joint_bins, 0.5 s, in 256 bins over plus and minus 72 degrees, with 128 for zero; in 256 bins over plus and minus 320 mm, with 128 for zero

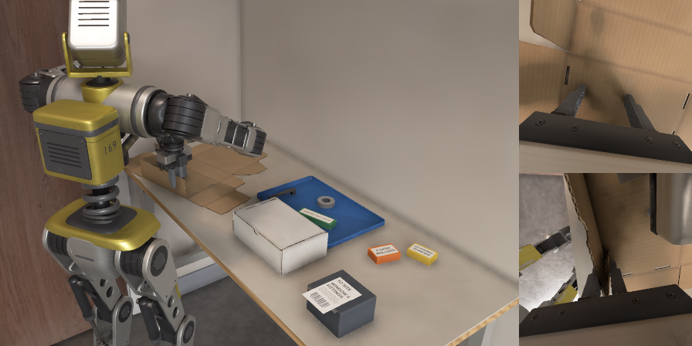R joints 59 16 -87 101 59 -90 13, 343 2 44, 0 0 -100, 95 -32 0, 16. L joints 87 20 -125 90 71 -47 64, 468 76 17, 23 -8 -97, -32 -95 0, 70. Torso joints 461. Base. Camera -962 -825 865, 82 33 -46, 38 -93 1

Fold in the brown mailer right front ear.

128 128 128 127 129 128 127 13 128 128 128 128 128 128 128 162 128 128 128 128
